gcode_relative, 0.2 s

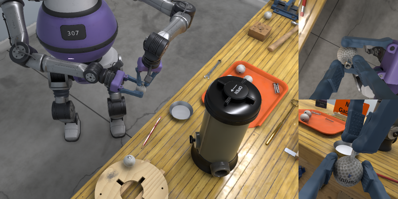R 539 288 86, 37 91 -18, 93 -38 1, 37. L 543 296 136, -9 -21 -97, 7 -98 20, 16. Camera 1415 199 1059, -64 9 -76, 11 99 2

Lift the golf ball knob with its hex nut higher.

T1 G91 G1 X0.0 Y0.0 Z0.0 A0.0 B0.0 C0.0 S0.0
T2 G91 G1 X0.0 Y0.0 Z0.0 A2.9 B4.2 C22.4 S16.4
